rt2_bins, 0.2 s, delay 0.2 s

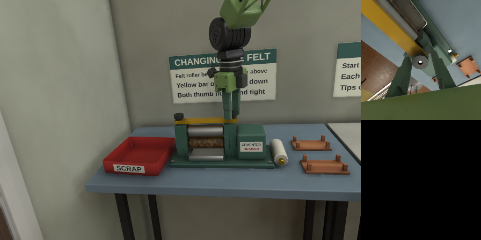R 918 64 140, 0 0 -100, 52 -85 0, 42. Base. Camera 246 452 411, 90 -30 -33, -34 -93 -9

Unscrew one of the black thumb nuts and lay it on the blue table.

0 128 128 128 127 127 124 210 128 128 128
